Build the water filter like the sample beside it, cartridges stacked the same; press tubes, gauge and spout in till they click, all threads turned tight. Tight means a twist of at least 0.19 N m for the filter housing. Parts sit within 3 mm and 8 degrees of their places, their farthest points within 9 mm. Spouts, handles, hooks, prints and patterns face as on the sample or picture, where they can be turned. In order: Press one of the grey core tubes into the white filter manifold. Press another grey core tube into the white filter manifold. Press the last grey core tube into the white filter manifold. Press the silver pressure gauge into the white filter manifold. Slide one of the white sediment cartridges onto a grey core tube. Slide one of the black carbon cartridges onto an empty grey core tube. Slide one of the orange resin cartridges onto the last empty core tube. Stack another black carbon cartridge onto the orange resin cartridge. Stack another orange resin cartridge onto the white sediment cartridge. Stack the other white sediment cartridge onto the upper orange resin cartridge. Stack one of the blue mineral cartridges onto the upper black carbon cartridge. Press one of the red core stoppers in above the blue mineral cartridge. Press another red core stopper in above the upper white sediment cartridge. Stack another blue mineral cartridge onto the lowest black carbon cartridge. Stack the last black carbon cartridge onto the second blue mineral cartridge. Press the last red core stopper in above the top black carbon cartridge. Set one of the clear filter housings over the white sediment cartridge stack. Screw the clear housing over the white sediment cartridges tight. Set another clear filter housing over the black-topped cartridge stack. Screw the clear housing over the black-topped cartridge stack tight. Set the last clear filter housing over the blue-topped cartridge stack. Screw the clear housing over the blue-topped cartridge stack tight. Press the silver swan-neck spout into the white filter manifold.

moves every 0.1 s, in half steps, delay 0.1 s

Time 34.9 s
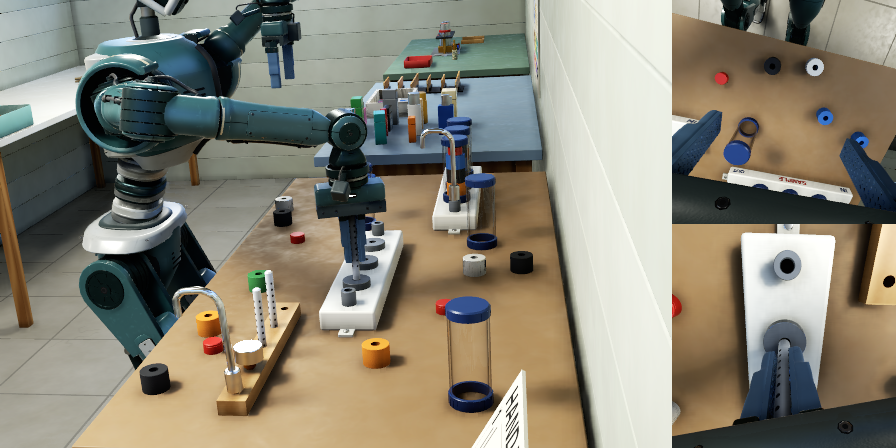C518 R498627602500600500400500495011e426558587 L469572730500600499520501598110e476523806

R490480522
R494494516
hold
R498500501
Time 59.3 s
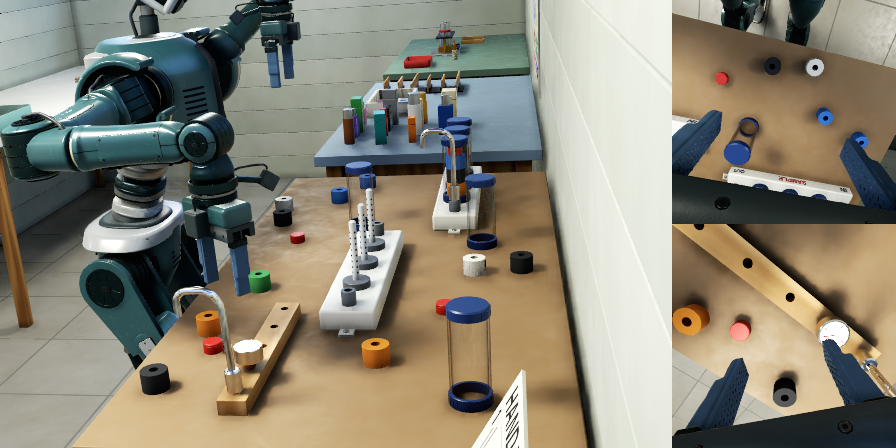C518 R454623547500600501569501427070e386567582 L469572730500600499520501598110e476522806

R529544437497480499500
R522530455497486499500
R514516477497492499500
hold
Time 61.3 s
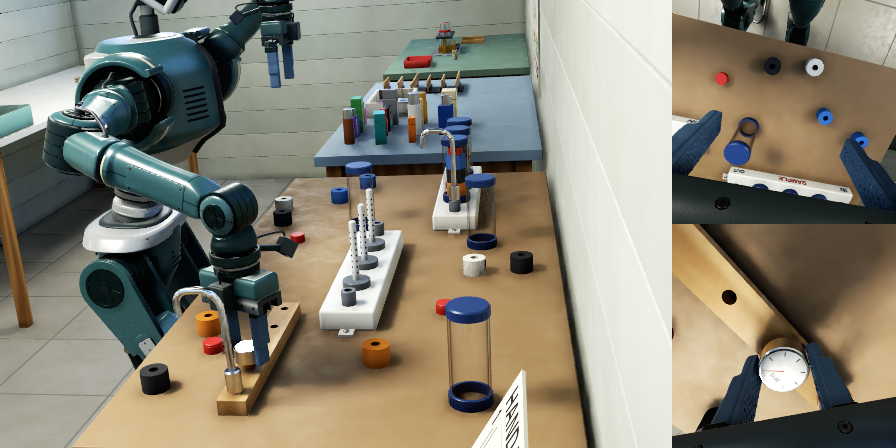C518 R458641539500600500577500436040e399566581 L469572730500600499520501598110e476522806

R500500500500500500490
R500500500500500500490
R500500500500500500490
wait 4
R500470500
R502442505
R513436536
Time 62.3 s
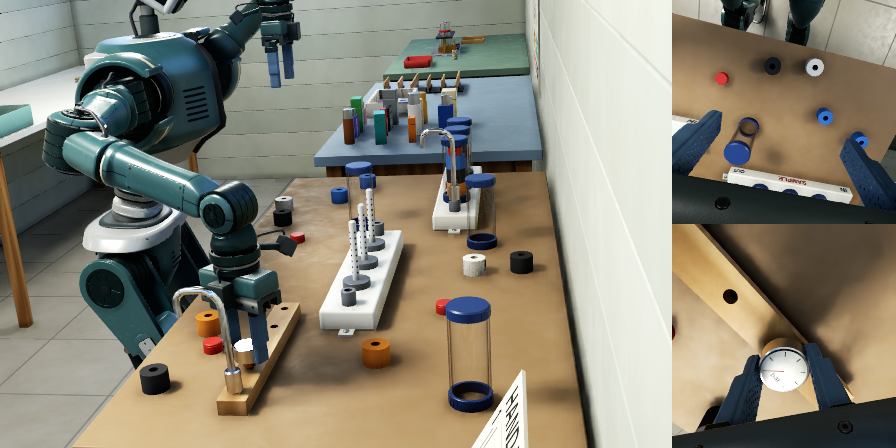C518 R458636539500600500577500436039e397566581 L469572730500600499520501598110e476522806

R526446569
R536456587
R539466594
R539470599503502501500
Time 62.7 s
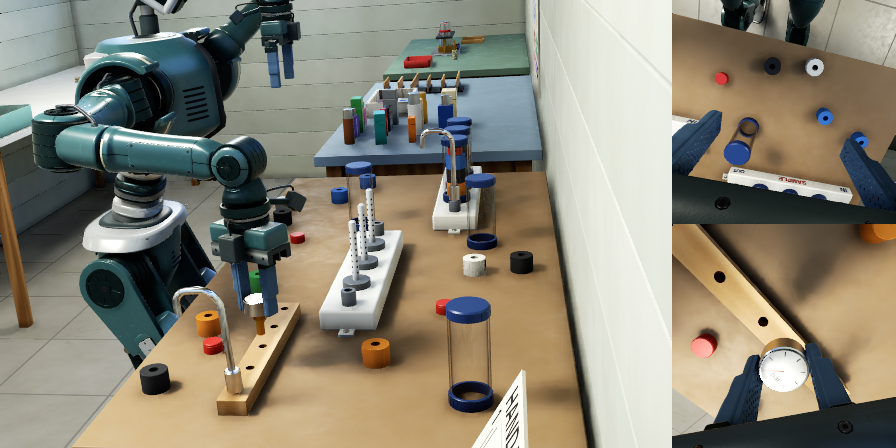C518 R465625557500600499576499436039e394565581 L469572730500600499520501598110e476522806

R538470597e515486500 Le500500500
R539470599
R538470597
R538472597
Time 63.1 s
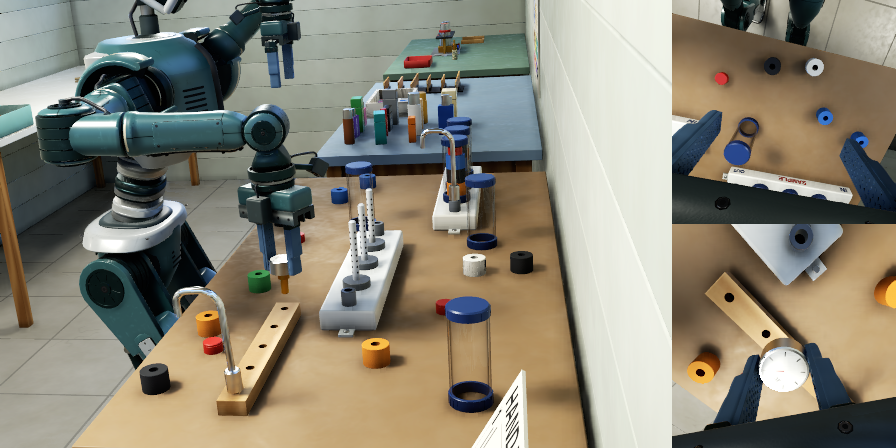C518 R474618578500600499576500435039e399562581 L469572730500600499520501598110e476522806

R541470598
R538470597
R539468599e552470508
R540470596
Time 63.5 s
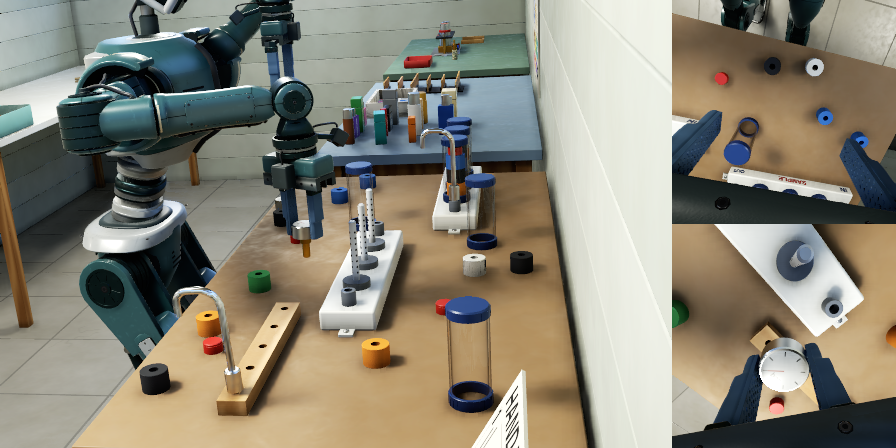C518 R483612599500600499576500435039e409557582 L469572730500600499520501598110e476522806

R540470596
R539470599503502501500
R538470597
R540470596e571468532
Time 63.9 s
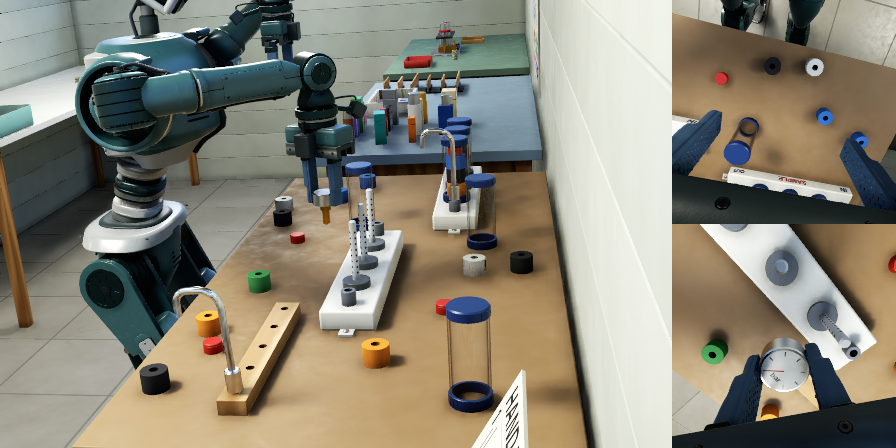C518 R491606618500600500575500434039e424551587 L469572730500600499520501598110e476522806

R540470596500500500500e572466538
R537470595e570464546
R538470597
R540476596
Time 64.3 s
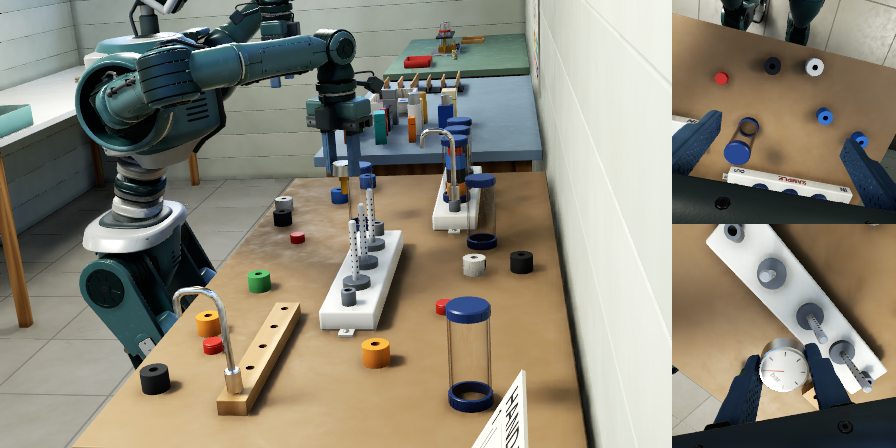C518 R499600639499600500575500434039e440544597 L469572730500600499520501598110e476522806

R539490594
R535526581500502500500
R528562564
R515588535
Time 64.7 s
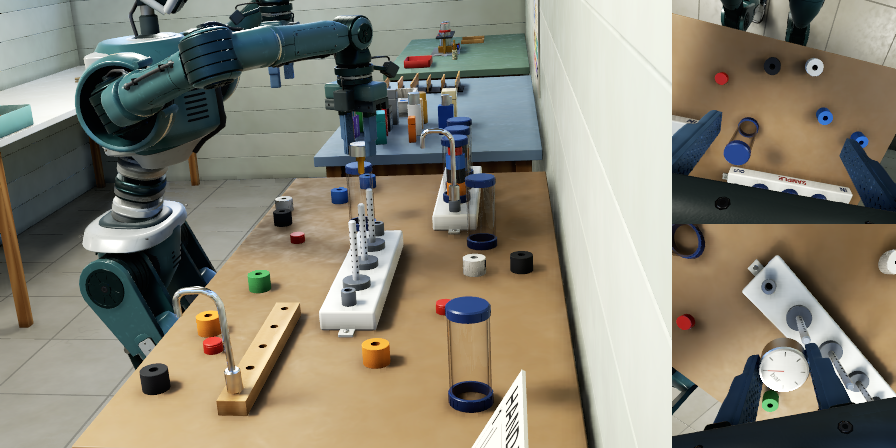C518 R508604659499600499575500433039e454544608 L469572731500600499520501598110e476522806

R506596513e518536505
R501584502e512532501
R500560500e506524499
R500530500
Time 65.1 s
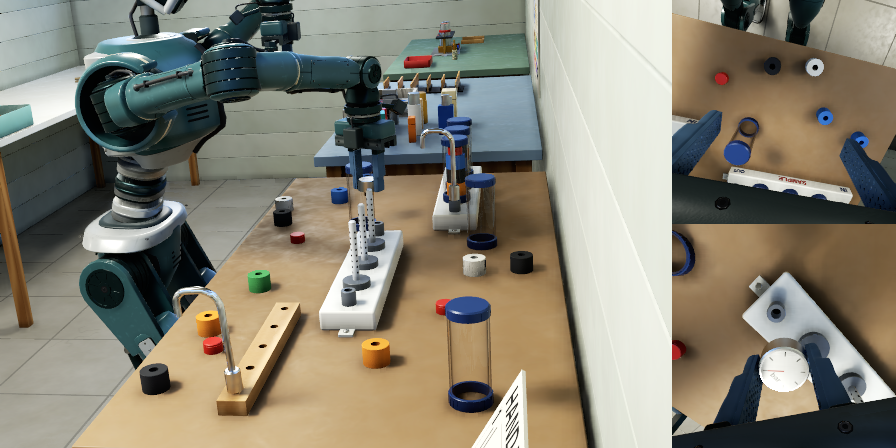C518 R509620661499600500575500433039e457551609 L469572730500600499520501598110e476522806

R499510498
hold
hold
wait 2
R512500517501498497500
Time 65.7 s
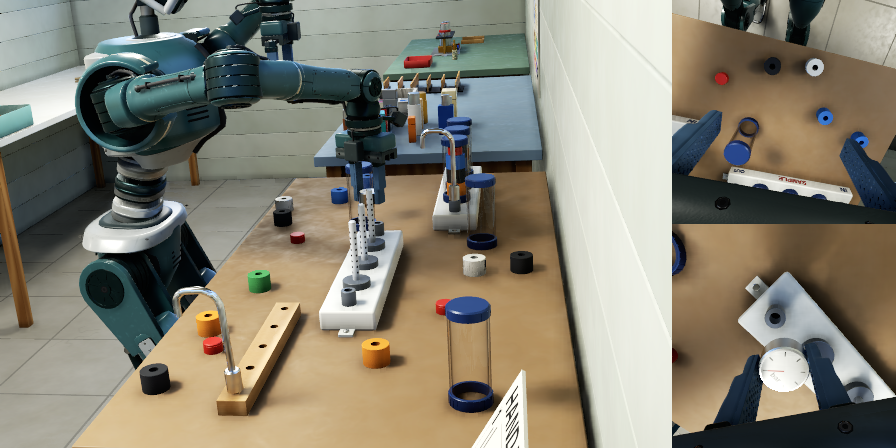C518 R509623661500600500575500434039e457552609 L469572730500600499520501598110e476522806

R521502532503496497500
R517512530
R509522516501498497500
R502524504
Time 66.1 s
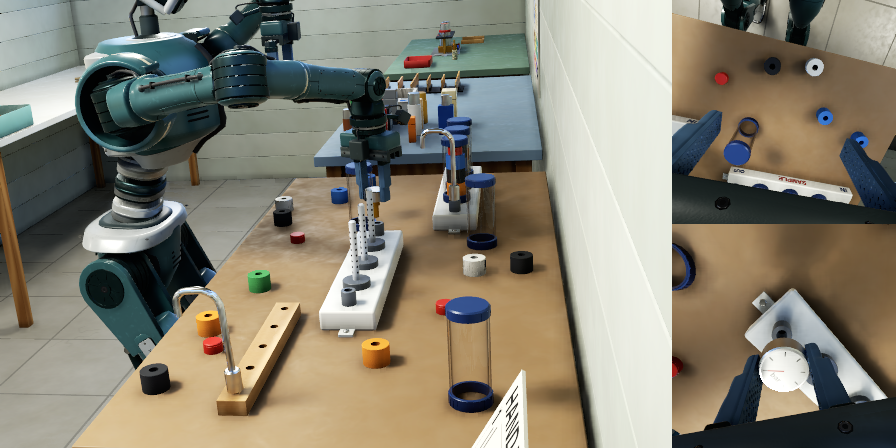C518 R512625666502600501576499435039e460553613 L469572731500600499520501598110e476522806

R500518500
R500510500
hold
hold
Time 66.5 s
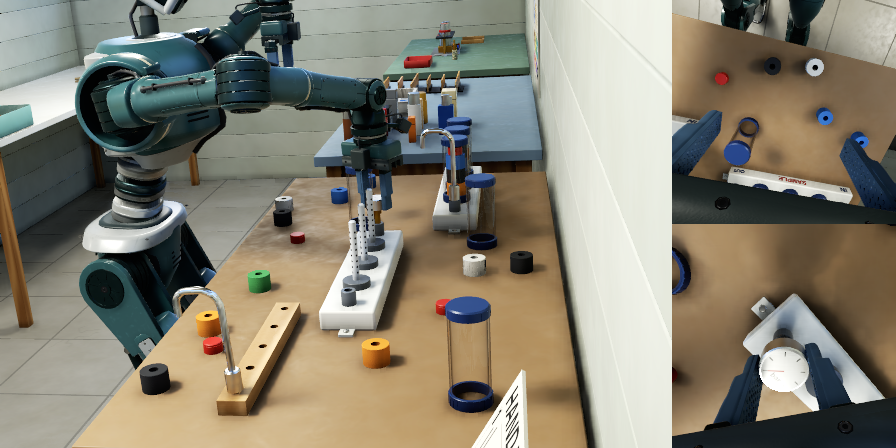C518 R512628666502600501576499435039e461554613 L469572730500600499520501598110e476522806

R500500500
R500502500
R500510500
R500518500
R500522500
R500522500
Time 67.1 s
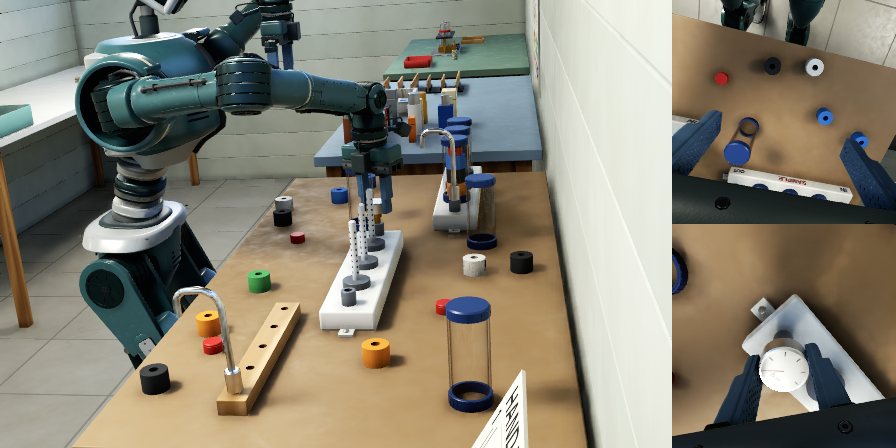C518 R512631666502600501576499435039e461556613 L469572730500600499520501598110e476522806

R500524500
R500526500
R500528500
hold
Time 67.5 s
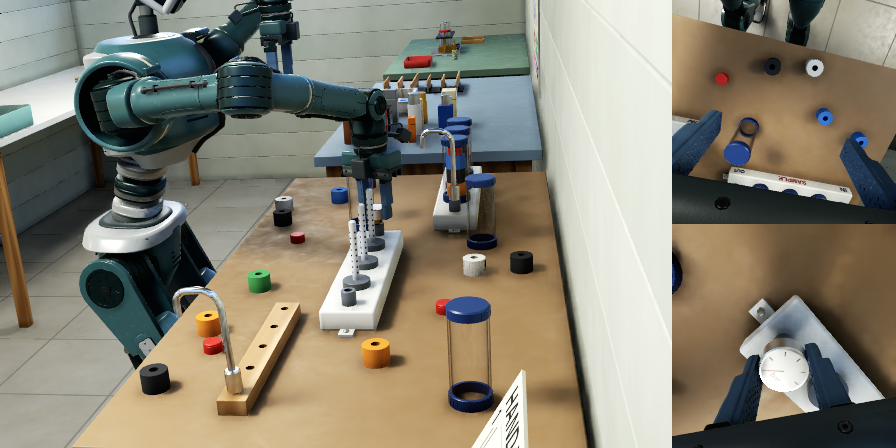C518 R512632666502600501576499435039e461557613 L469572731501600499520501598110e476522806

hold
R502512499
R500500500
R500498500
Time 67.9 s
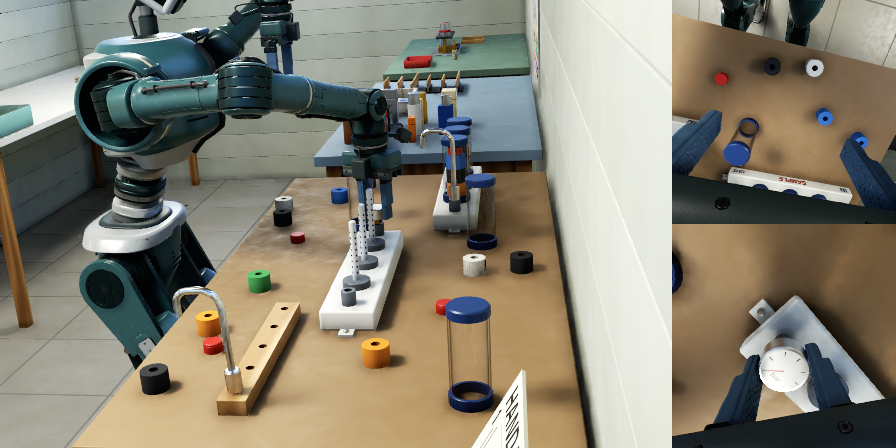C518 R512632666502600501576499435039e461557613 L469573730500600499520501598110e476522806

hold
hold
hold
R500498500500500500519
hold
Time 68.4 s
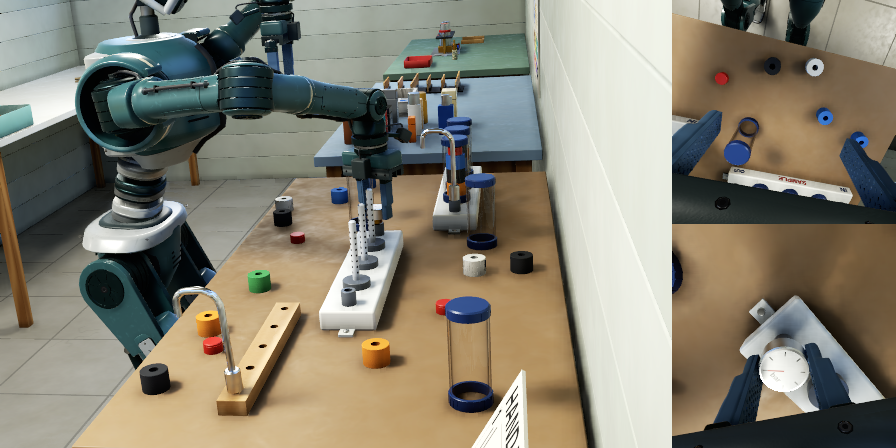C518 R512632666502600501576499435040e461557613 L469572730500600499520501598110e476522806

R500500500
hold
hold
hold
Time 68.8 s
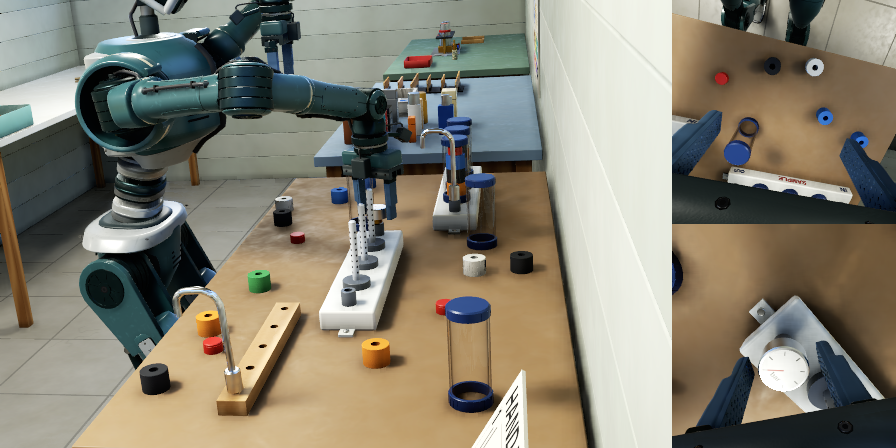C518 R512632666502600501576499435058e461557613 L469572730500600499520501598110e476522806

R495474504 L503502507501492502500
R484452514502500499500 L505504517501482502500
R461456537505494498500e487470490 L508506527499472503500
R439474560510486493503 L510506533500464504500
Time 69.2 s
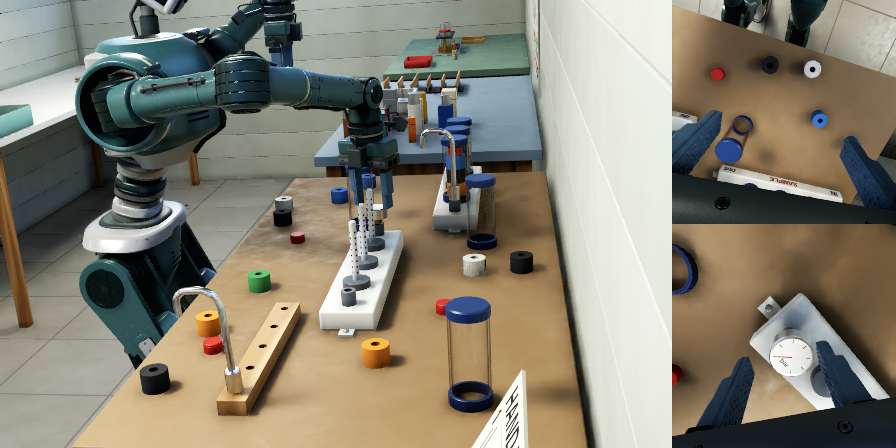C518 R508625670503600503578500437058e460553612 L470573734499600499508501600110e475524810

R428490571513484490500 L513508534500462504500
R426498574514484492500 L513508534500462504500
R424500575512484493500 L513508534500462504500
R425502577513484494500 L513508534500462504500e480514533
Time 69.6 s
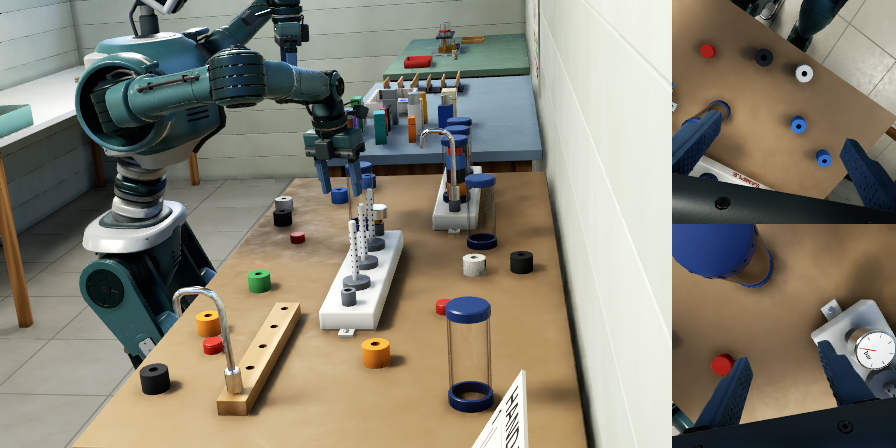C518 R490623688510598514585499448061e459552611 L473575742495600498475501597110e471528817

R428506580515484494500 L513508534500462504500e477514532
R436508583515484494504 L512506532500462504500e480518533
R443512588515484494500 L512508532499462503500e480522533
R451518592515484494500 L513508534497464503500e478524534
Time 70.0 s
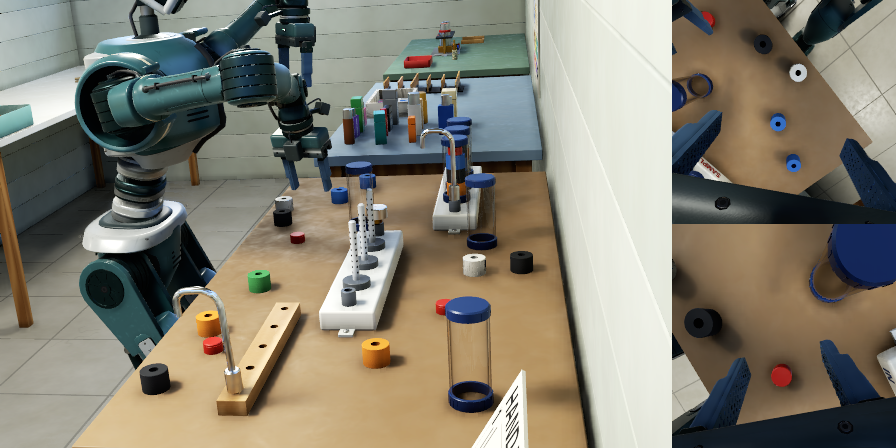C518 R477625707513596526591499458065e464553618 L476577749493600495449501586110e467532825

R459522595515484495500 L513508534498464505500e479524531
R465524599514484496503 L514508533497462503500
R470526596514486496500 L514508531497462503500
R470526601515486495500e529534577 L512508532497462503500
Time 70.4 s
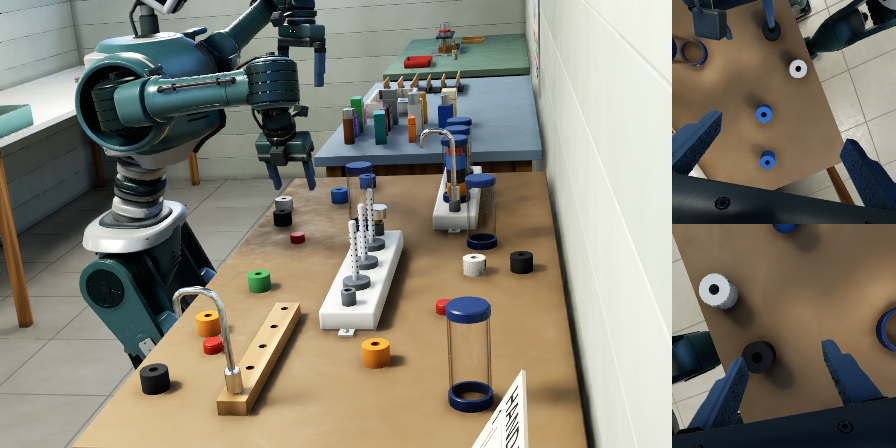C518 R470630726512592536595500468068e473560634 L479578756492599491429501570110e462538832

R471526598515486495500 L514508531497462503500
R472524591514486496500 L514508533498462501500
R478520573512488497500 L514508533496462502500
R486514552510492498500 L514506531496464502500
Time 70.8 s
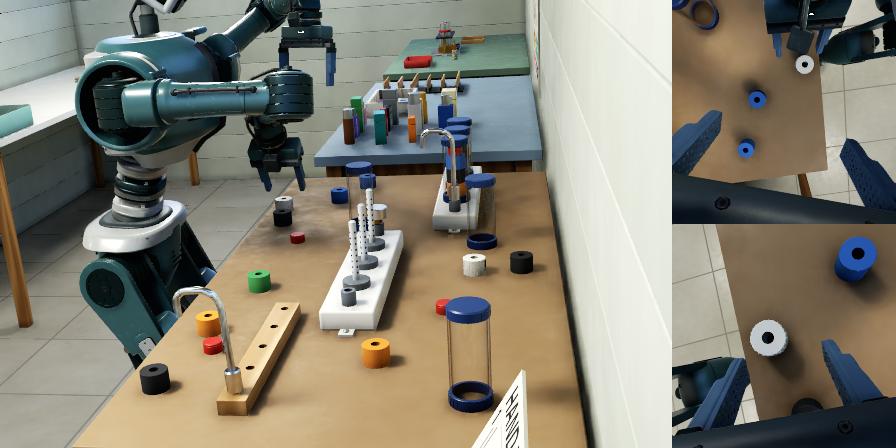C518 R464635746511588547597500477068e476568649 L482580763493599486411501546110e456545838

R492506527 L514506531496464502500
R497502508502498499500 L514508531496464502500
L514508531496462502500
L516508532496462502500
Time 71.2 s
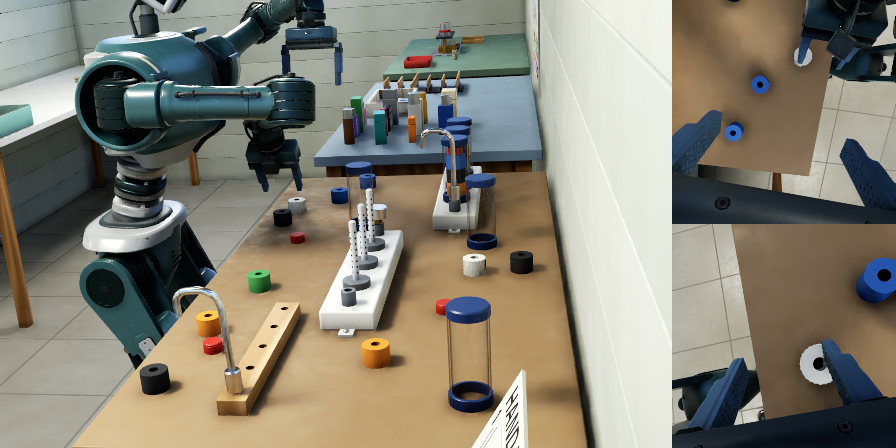C518 R463636749510586549598500480068e477570652 L485581770497598481402500520110e451552842

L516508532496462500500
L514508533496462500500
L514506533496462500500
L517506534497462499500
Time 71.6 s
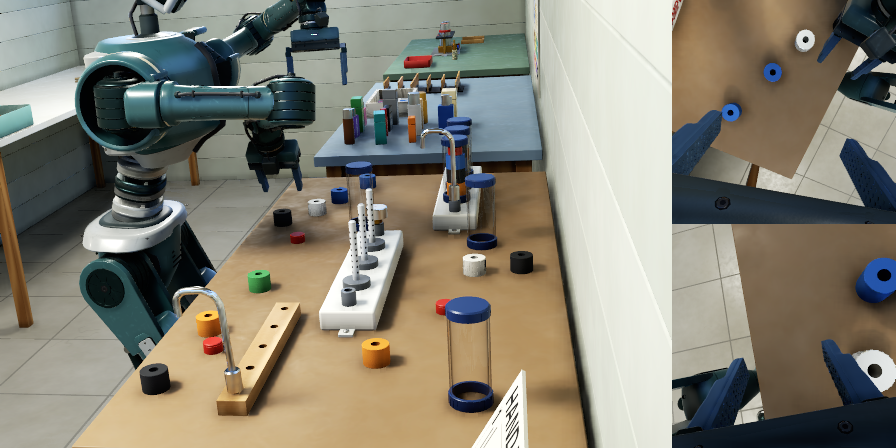C518 R463636749510586549598500480068e477570652 L489583777502597477400500491110e445559845

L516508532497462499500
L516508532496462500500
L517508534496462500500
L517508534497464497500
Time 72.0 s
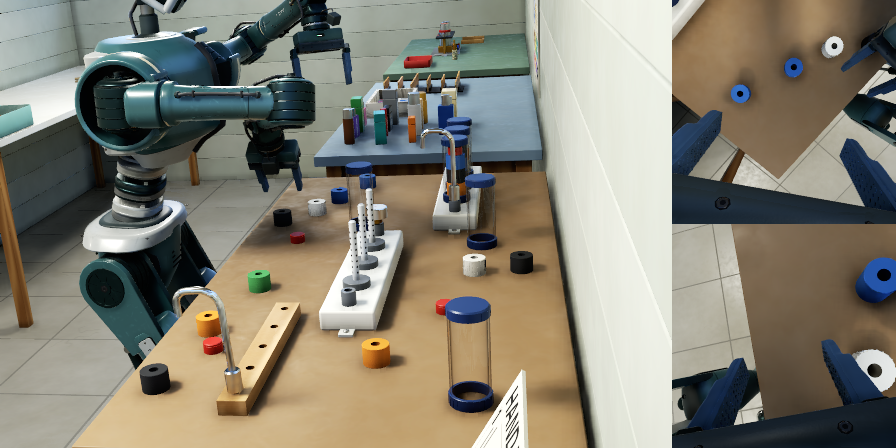C518 R463636749510586549598500479068e477570652 L492584784510597476407500463110e440565847

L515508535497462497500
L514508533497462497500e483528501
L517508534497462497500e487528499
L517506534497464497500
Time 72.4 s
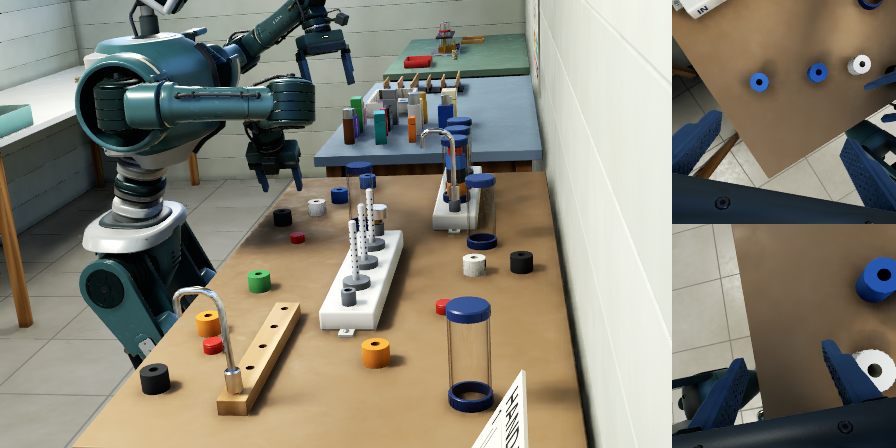C518 R463636749510587549598500479068e477570652 L497586793520595477424500435110e436571847

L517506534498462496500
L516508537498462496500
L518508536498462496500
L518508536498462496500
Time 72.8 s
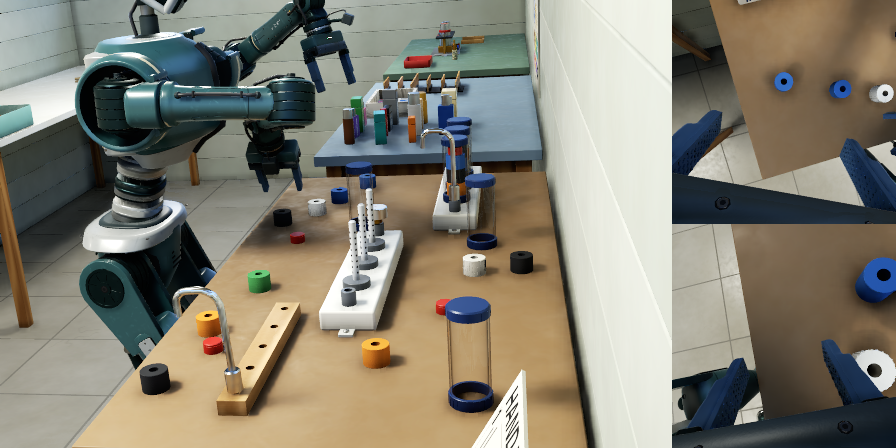C518 R463636749510587549598500479068e477570652 L500588800527595482443500418110e433575848

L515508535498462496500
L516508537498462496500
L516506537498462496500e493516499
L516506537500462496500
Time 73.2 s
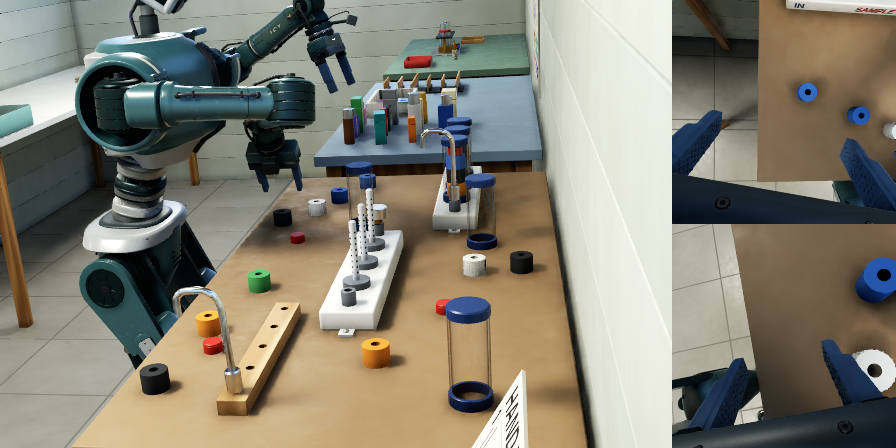C518 R463636749510586549598500479068e477570652 L503589808534594489469500405110e430578848

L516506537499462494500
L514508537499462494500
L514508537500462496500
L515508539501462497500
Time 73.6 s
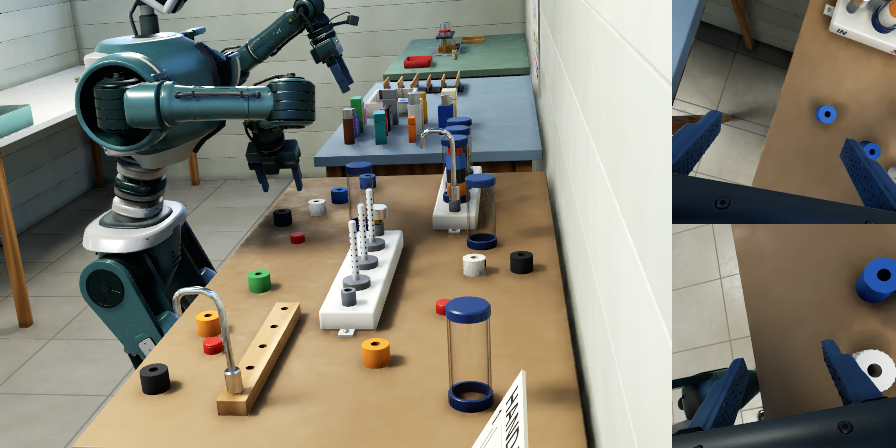C518 R463636749510587549598500479068e477570652 L507591816539592499497500400110e428579847

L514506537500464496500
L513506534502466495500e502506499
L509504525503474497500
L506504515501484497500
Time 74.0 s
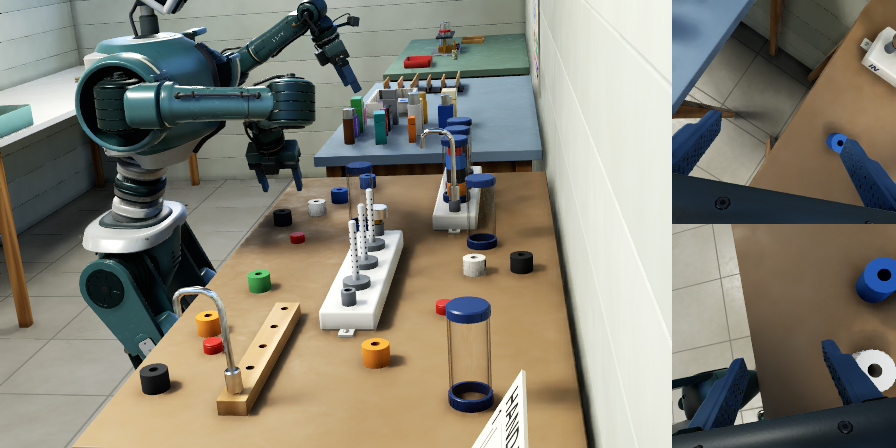C518 R463636749510587549598500479068e477570652 L510592823541591510523500403110e428580847

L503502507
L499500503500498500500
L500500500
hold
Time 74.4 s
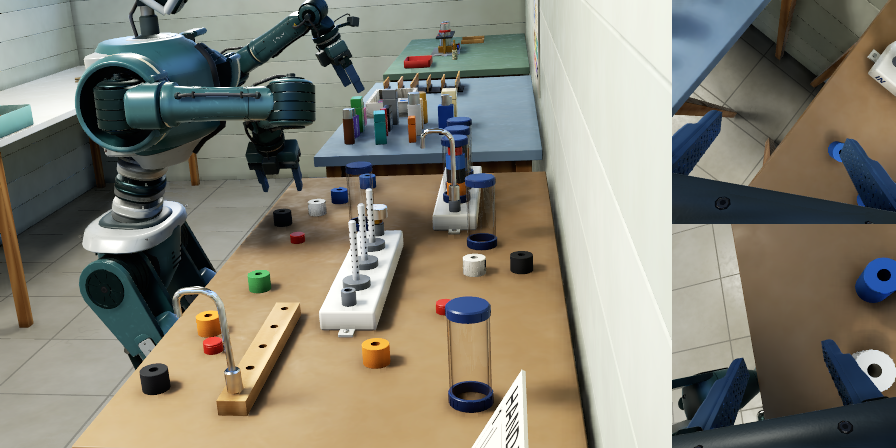C518 R463636749510587549598500479068e477570652 L510592824541591511525500403110e428580847

R504500498 L500500500
R521498489e499486487
R545498478
R564498467
